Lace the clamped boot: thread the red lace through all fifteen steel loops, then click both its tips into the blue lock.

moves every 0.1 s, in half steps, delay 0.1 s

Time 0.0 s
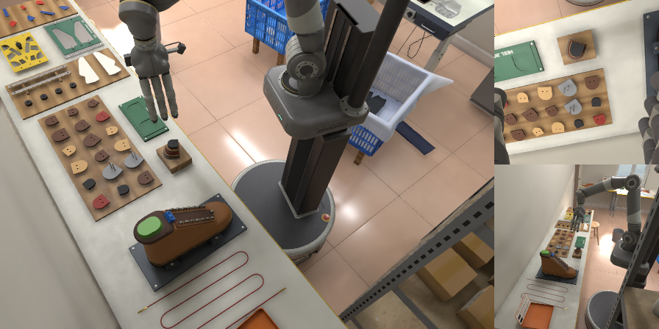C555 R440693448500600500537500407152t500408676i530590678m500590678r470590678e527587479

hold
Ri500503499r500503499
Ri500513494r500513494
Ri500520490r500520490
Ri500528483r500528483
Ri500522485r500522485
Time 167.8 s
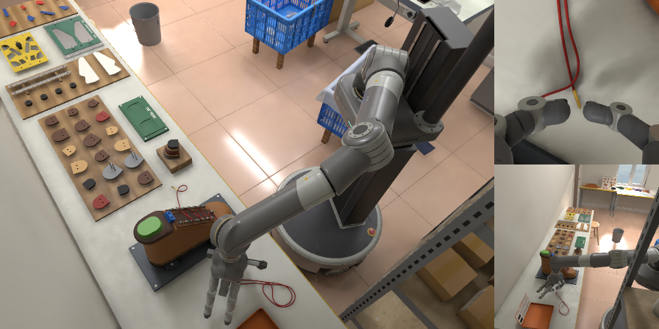C555 R500773335499600494478493403012t500481658i530624657m500517660r470621661e581667384

R499522498498490501500t500499500i500501499m500500501r500505495
R500518500t500502499i500499501m500497499r500503498
R500516500t500499501i500502498m500501501r500505495
R501514502t500501500i500501499m500498499r500504496
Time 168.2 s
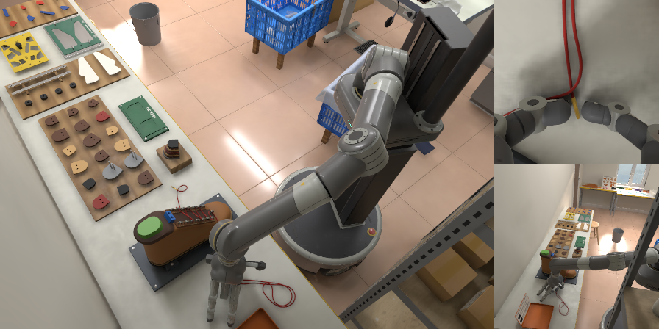C555 R499779335499600493486493401009t500482657i530622659m500514659r470621661e579671384

R501508502t500500501i500502498m500501501r500503497
Ri500503497
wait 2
Rt500504501i500503497m500495500
hold
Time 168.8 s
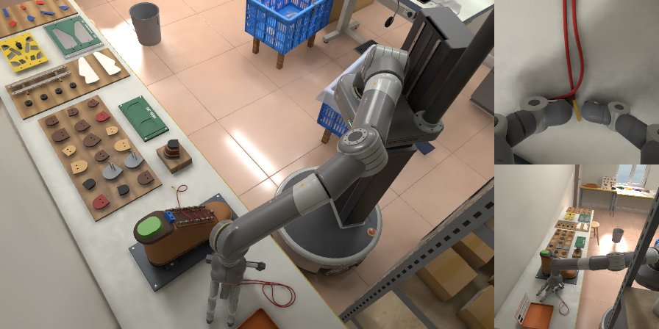C555 R499780335499600493486493401008t500483657i530622660m500515660r470624657e579672384

Rm500495500
Rt500503501m500495500
Rt500503501m500495500
Rm500495500
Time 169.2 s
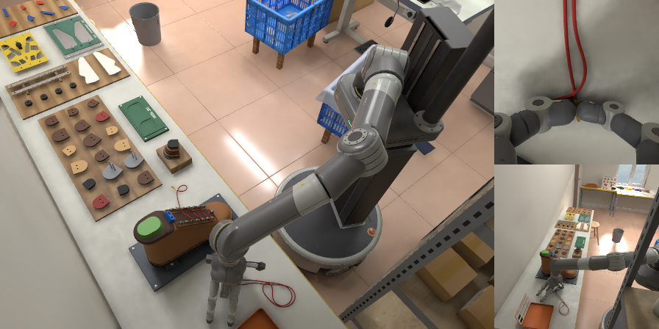C555 R499780335499600493486493401000t500487657i530621660m500510660r470624657e579672384

Rt500499500m500498499
Rt500501499i500501499m500495497r500497503
Rt500502499i500497503m500494497r500493506
Ri500494505
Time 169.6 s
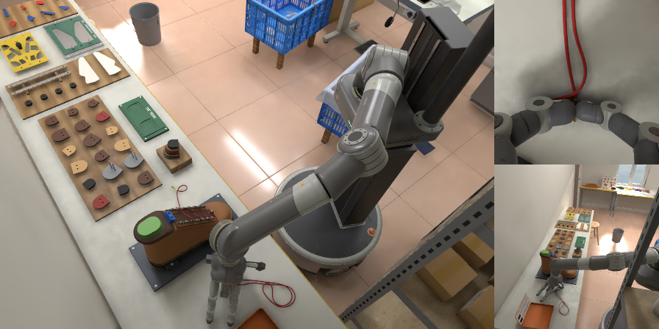C555 R499780335499600493486493401000t500487657i530621660m500508660r470624658e579672384

Ri500494505r500492506
Ri500494504r500492506
Ri500496503r500492506
Ri500497502r500492505
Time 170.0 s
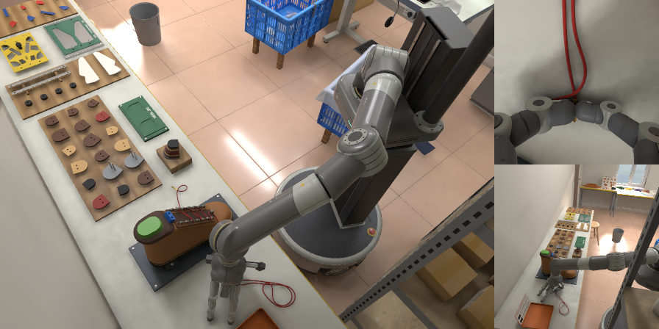C555 R499780335499600493486493401000t500487657i530615665m500508660r470616664e579672384

Ri500495503r500493505
Ri500497502r500494504
R501500502500498500500i500496502r500494503
R501492502500496500500i500496503r500497502
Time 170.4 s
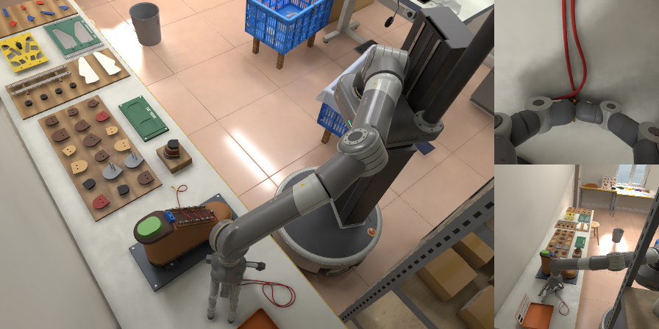C555 R499780335499600493486493401000t500487657i530610669m500507660r470609669e579672384

R501480502501484502500t500503499i500496502r500497502
R501466502502466503500i500497502r500496502
R502458503502448506500i500499500r500498501
R506456508502434506500i500498501r500499500
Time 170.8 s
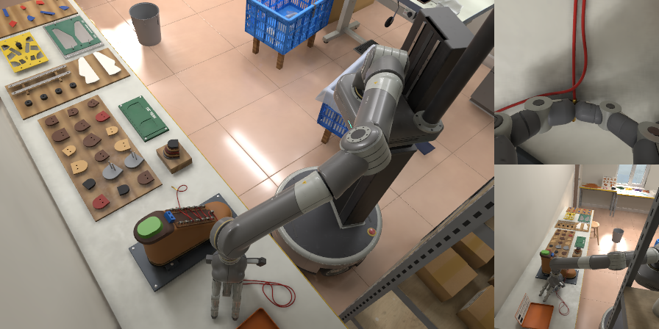C555 R499775335498600493500493400000t500487658i530605672m500507660r470604672e581669384

R511456517503428508500r500498501
R514462524502426511500i500497501
R519470533502426511500
R520478542504428509500i500497501r500498501
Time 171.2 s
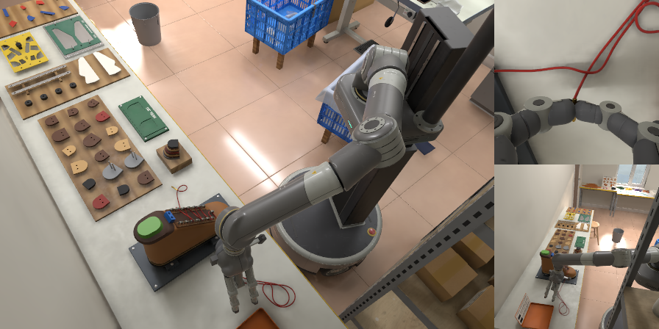C555 R501766338496600492551495414000t500487658i530603673m500507660r470602673e587660383

R521484546504428509500
R525488548504428509500
R527488549506428508500
R527488552506430508500e534468504
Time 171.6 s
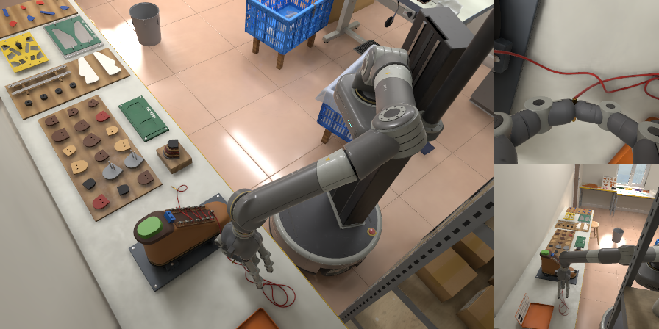C555 R506762348493599491589502454000t500487658i530600673m500507660r470600674e595650384

R525488553506428508500
R527490552507426510500
R525488553507426510500
R526488550507428510500
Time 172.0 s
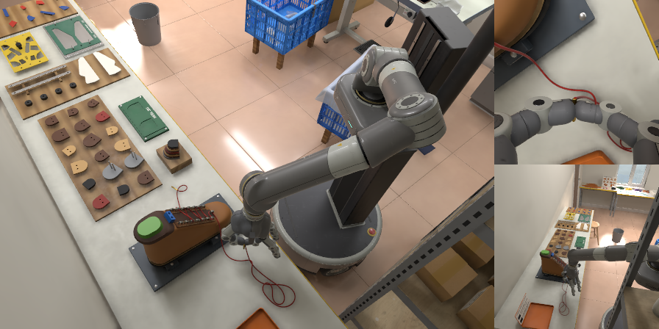C555 R511760358491599490600509501000t500487658i530600673m500507660r470600674e602642385

R524488551508430512500
R523490549508430512500e527474511
R518492548508428512500e517478511
R508494548509426511500e505480511
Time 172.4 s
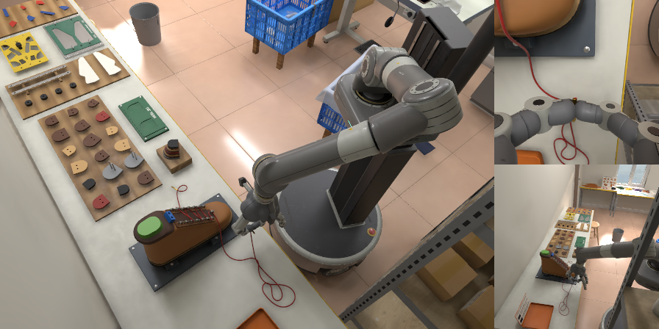C555 R517757371488599489579516559000t500487658i530600673m500507660r470600674e607635388

R493494548509426511500e492484510
R481496544509426511500e481490508
R470500541509426511500e473496506
R459502536510428512500e466504503
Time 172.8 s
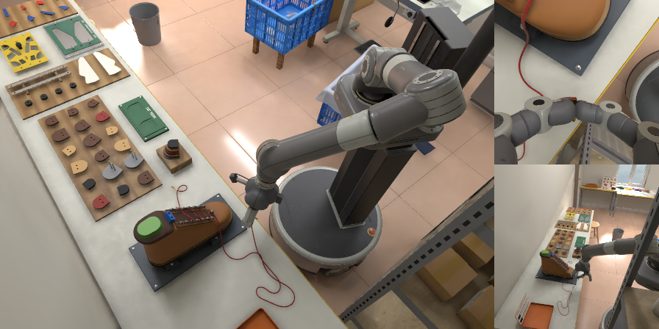C555 R516756381486598488533516593000t500487658i530600673m500507660r470600674e606631390

R452502529510428512500e462508501
R448500515510426512500e461514499
R443500501512426514500
R442498495512426514500
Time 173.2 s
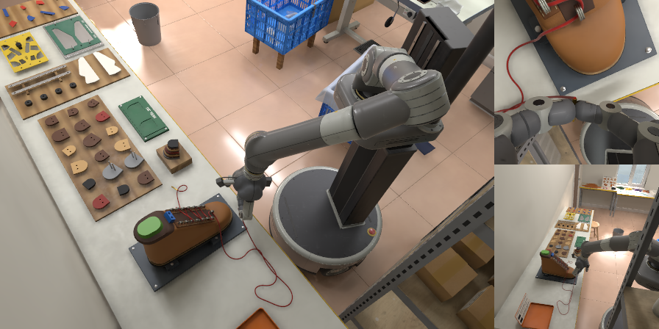C555 R506757387484598487477509597000t500487658i530600673m500507660r470600674e598632391

R442498495512428514500
R448500498510438512500
R458504499508448509500
R478514503504468507500e482516498
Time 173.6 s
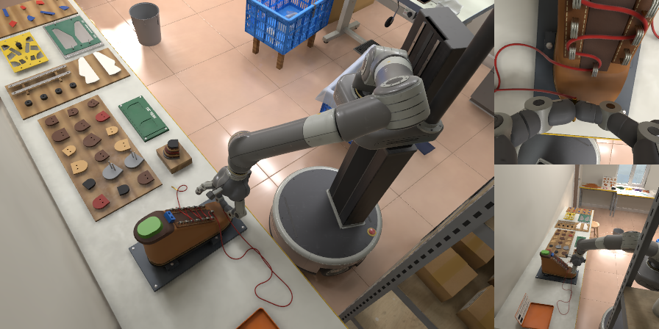C555 R495756386482597486434498575000t500487658i530600673m500507660r470600674e589636391

R494524509502486503500e491516494
R505522511e497512495
R507514510498498501500
R504508507
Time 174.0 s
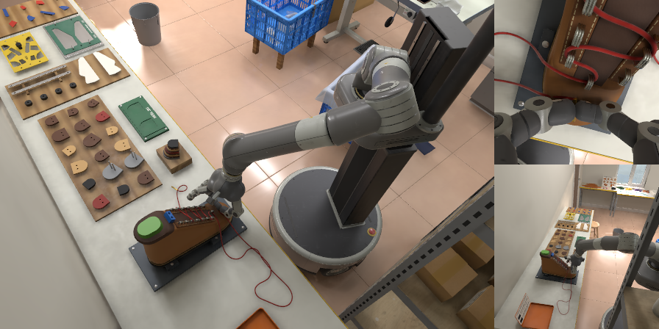C555 R490760387482597486420493559000t500487658i530600673m500507660r470600674e586640390

hold
hold
hold
Ri500502499m500496497r500502499
Rt500501499i500511494m500500498r500511493
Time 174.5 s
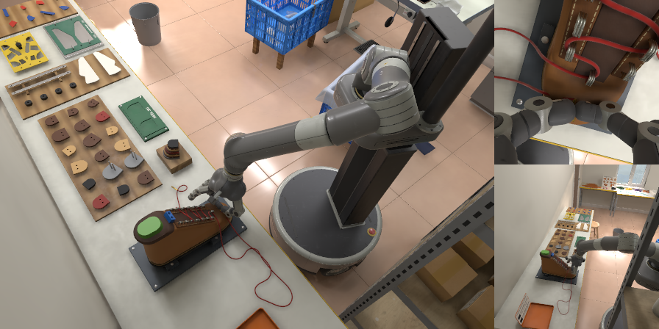C555 R491762388481597485420494559000t500487658i530600673m500507660r470600674e586640390

Rt500498500i500520487m500505500r500520487
Rt500497500i500519487m500506500r500519486
Ri500514489m500506500r500514489
Rm500503500
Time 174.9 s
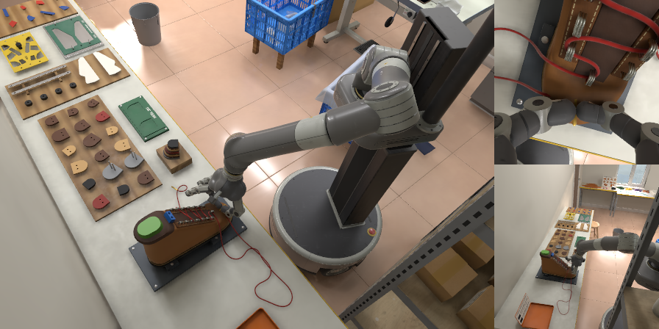C555 R491762388481597485420494559000t500487658i530614665m500509660r470614665e586640390

Rr500504497
hold
hold
hold
R498498497
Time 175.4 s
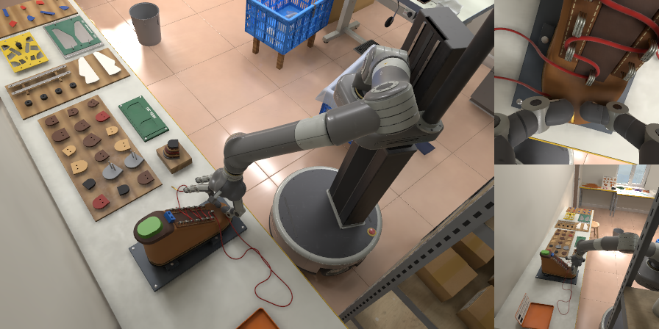C555 R491762388481597485420494559005t500485658i530624657m500513660r470625657e586640390

R492496491
R491498489
R496502493
R499504498
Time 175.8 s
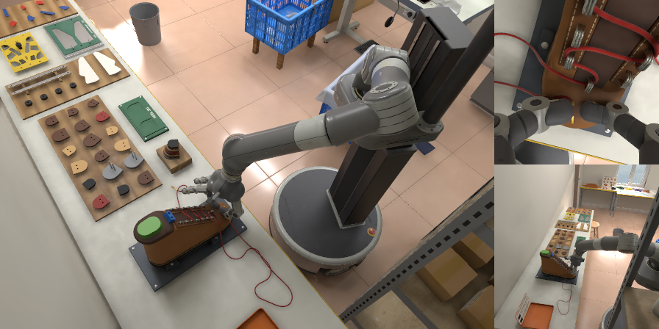C555 R490761386481597485420494559005t500485658i530624657m500513660r470625657e586640390

hold
hold
R499498498
R498494497t500499501
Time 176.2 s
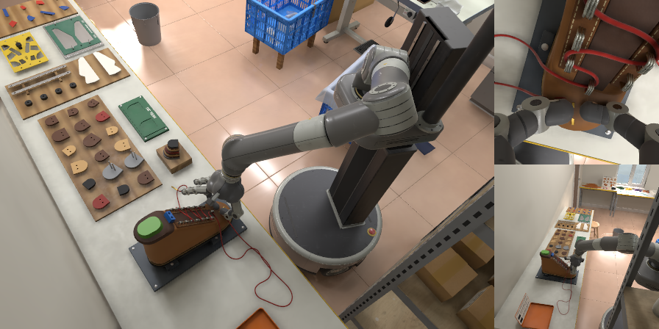C555 R490761386481597485420494559005t500485657i530624657m500513660r470625657e585641390

R497494495
R496496493
R495502496
R497504499
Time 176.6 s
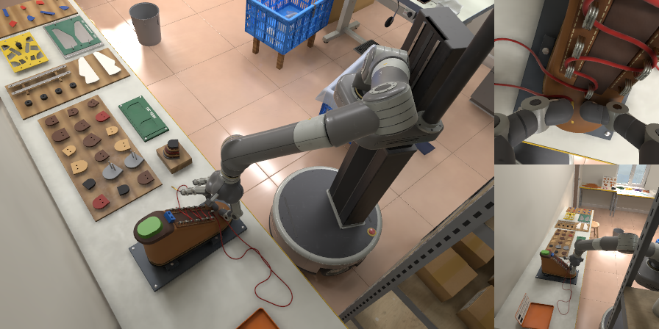C555 R489760385481597485420494559006t500484658i530624657m500513660r470625657e585640390

hold
R500502500
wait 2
Rt500505500m500495500
hold
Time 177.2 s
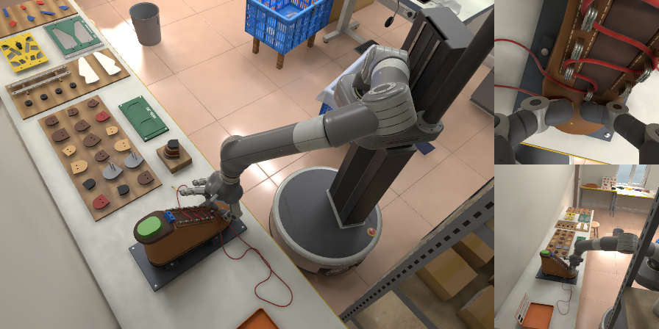C555 R489761385481597485420494559006t500484658i530624657m500513660r470625657e585641390

Rm500495500
Rt500504500m500495500
Rm500495500
Rt500504500m500495500
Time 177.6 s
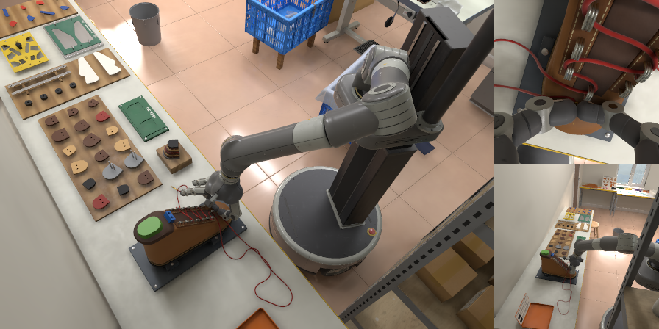C555 R489761385481597485420494559000t500488658i530624657m500509660r470625657e585641390

Rt500501499i500499501m500497498r500499501
Rt500503498i500495505m500495497r500495505
Ri500493506r500493506
Ri500492506m500494497r500492506
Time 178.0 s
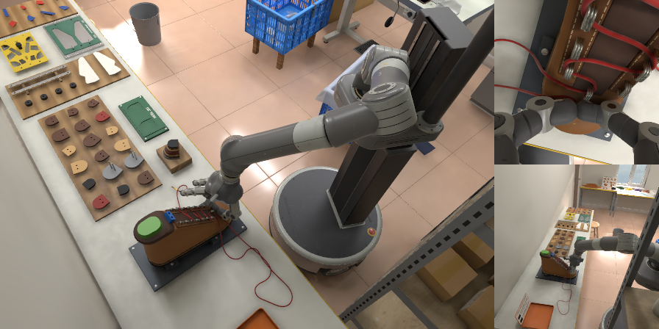C555 R489761385481597485420494559000t500489658i530623658m500508661r470624658e585641390

R500500500i500493505r500495504
R501494502i500492506
R503486501i500492505r500501499
R504478502i500492505
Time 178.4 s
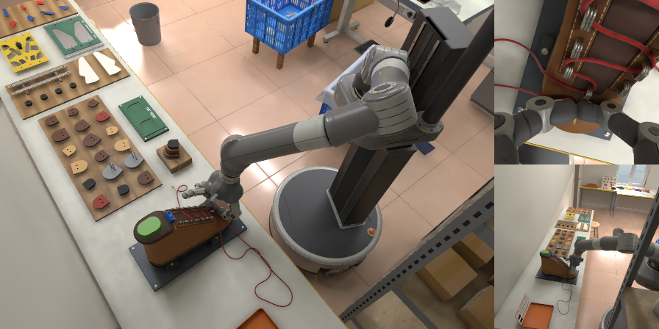C555 R489760385481597485420494559000t500489658i530612667m500508661r470612667e585640390

R505476504
R502486503
R501496502
hold
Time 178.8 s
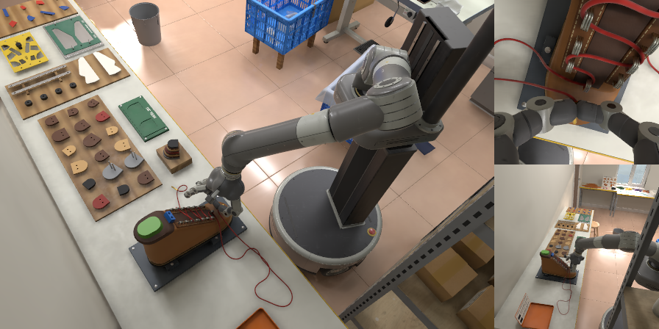C555 R490756385481597485420494559000t500489658i530606670m500508661r470609669e587638391

hold
R502500499504486502500
R502500496506474506500
R505506497506470506500
R504512499505474504500
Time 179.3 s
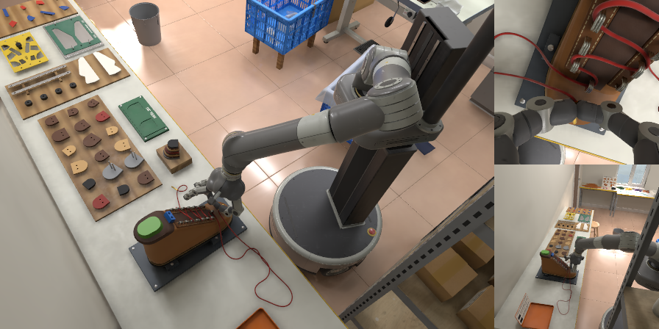C555 R490756385481597485414491551000t500489658i530606670m500508661r470609669e587638391

R503518505504484502500
R502518511
R503516512
R502510511
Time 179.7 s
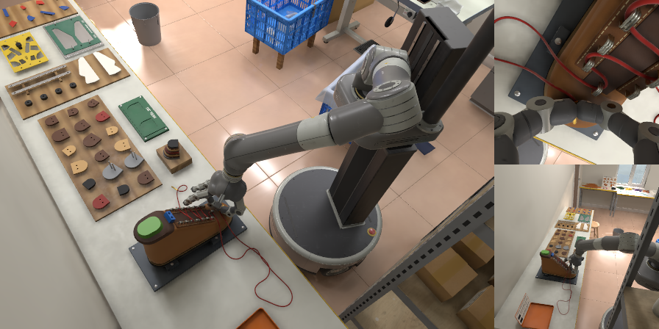C555 R491760386481597486409488539000t500489658i530606670m500508661r470609669e587639390

R502506506
hold
R500500500
hold
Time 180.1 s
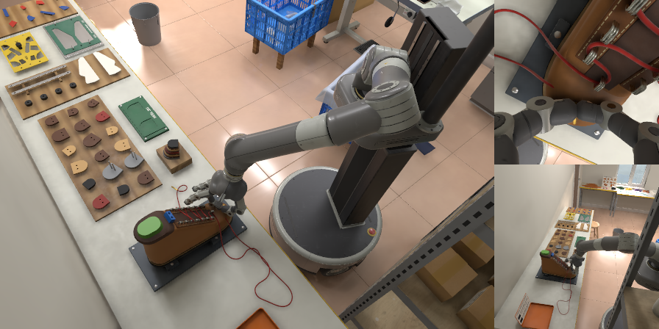C555 R491761387481597486409488539000t500489658i530606670m500508661r470609669e586639390

Ri500499501r500505496
Rt500502498i500503499m500496497
Rt500499499i500511493m500501498r500509493
Rt500496499i500515489m500505499r500515488
Rt500496500m500506500r500516487
Ri500509492r500511490
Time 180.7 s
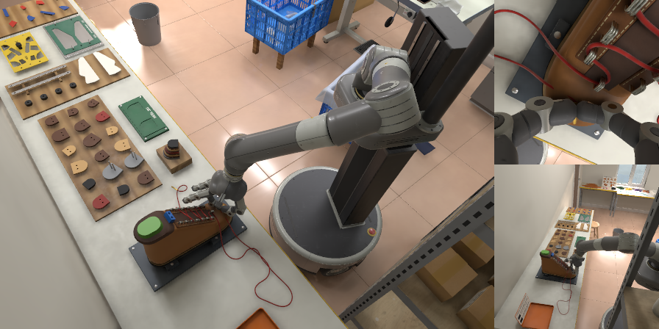C555 R491761387481597486409488539000t500488658i530615665m500509660r470614666e586639390

Rm500502500r500505496
hold
Ri500502499r500501499
R498498494
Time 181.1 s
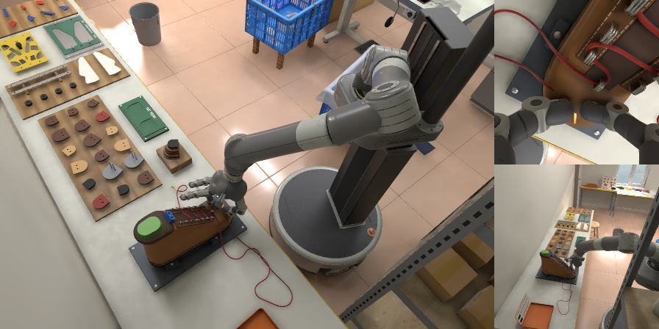C555 R491761387481597486409488539005t500485658i530623658m500513660r470624657e586639390

R494496487
R494498487
R496502493
hold
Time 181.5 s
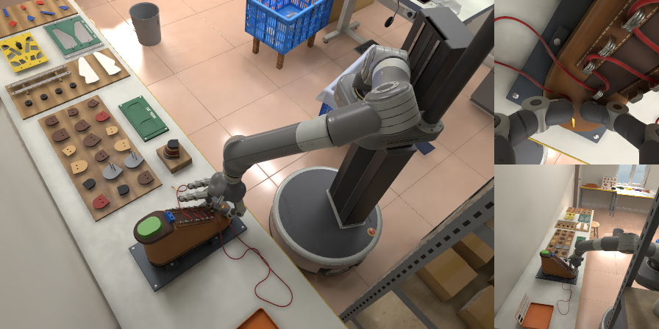C555 R490761385481597486409488539005t500485658i530625657m500513660r470625657e586640390

R500502500
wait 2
Rt500504500m500495500
hold
Rt500504500m500495500
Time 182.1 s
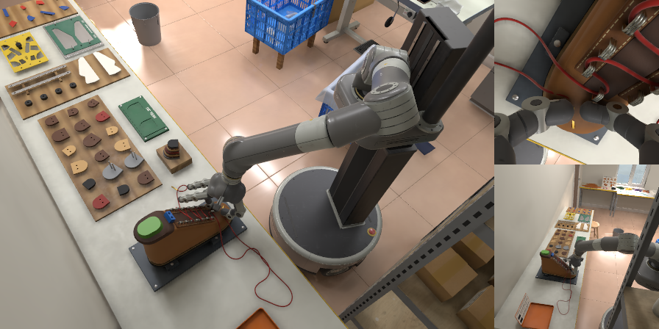C555 R490761385481597486409488539005t500485657i530625657m500513660r470625657e586640390

Rt500504500m500495500
Rm500495500
Rt500499500m500499499
Rt500501499i500498501m500496498r500498502
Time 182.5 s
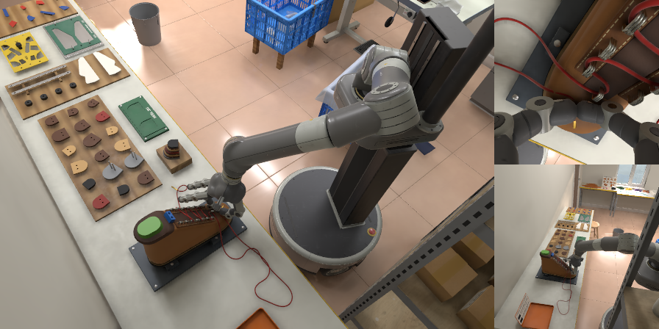C555 R490761385481597486409488539000t500489658i530625657m500508661r470625657e586640390

R500502500t500502498i500495505m500495497r500493506
R503496501497504499500i500493506r500493506
R506486501493518497500i500492506r500492506e505490504
R506478501488534493500t500503499i500492506r500492506e504482507
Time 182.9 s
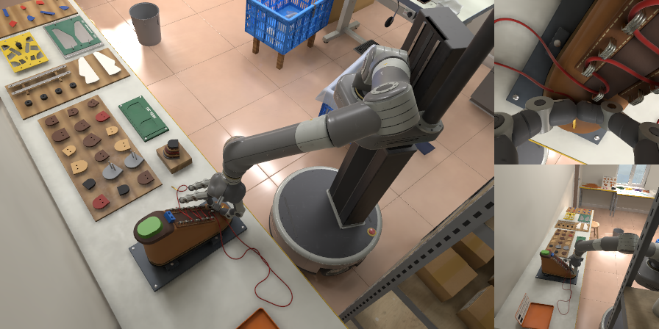C555 R490761385481597486409488539000t500488658i530622659m500508660r470621660e586640390

R509482499482550488500i500492505r500492506e496478512
R508488497476562485500i500492505r500492505e491476515
R508494497476568485500i500493505r500494504e490476518
R508494497476568485500e492476517
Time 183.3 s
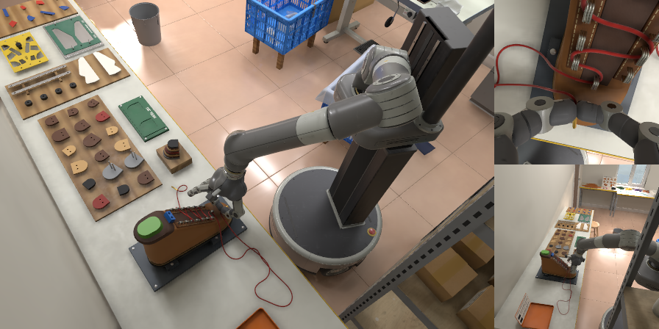C555 R492757384482596479429502570000t500488658i530610668m500508660r470610668e586636392

R509496496476568485500i500497502r500497502
R509496496476568485500
R508498494476568485500
R508498494474568486500
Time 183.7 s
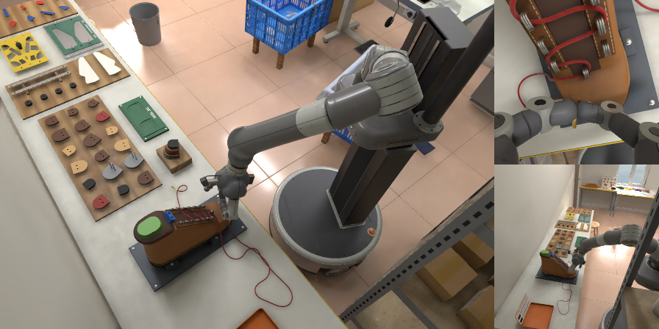C555 R494756383480594471476524594000t500489658i530605671m500508660r470606671e585630396

R510498493473568484500
R508496494475568483500e502480513
R508496497476566482500
R510498493475564480500
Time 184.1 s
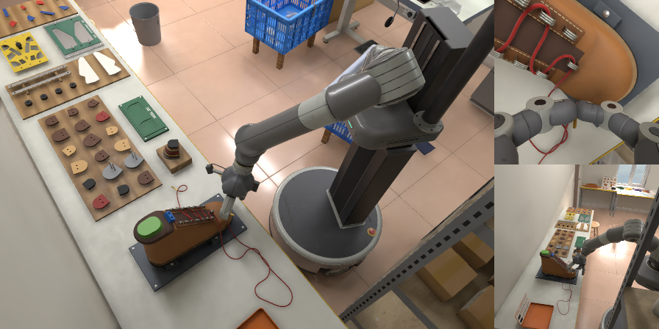C555 R496756382475590465529542586000t500489658i530605671m500508660r470606671e584625400

R508498494473564477500
R508496494471562474500
R507496496469560470500
R507496496469558468500e474484529
